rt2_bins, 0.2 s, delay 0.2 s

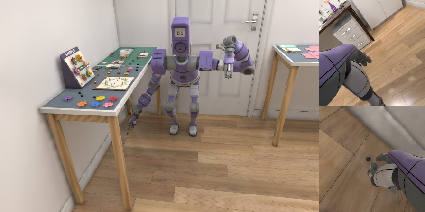R 108 -477 82, -10 30 -95, -2 -95 -30, 0, tips 33 78 95, 24 128 112, 5 40 64, -10 38 58. L 399 325 792, 0 0 -100, -100 0 0, 96, tips 15 12 123, 21 -106 124, 4 -106 125, -13 -107 122. Base. Camera 1902 166 1346, -86 -18 -48, -18 98 -5

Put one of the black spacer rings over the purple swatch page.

0 130 126 124 130 122 125 254 128 128 128 128 129 127 128 128 128 128 128 128 128 128 128 128 128 128 0 128 128 128 128 128 128 128 128 128 128 128 128 128 128 128
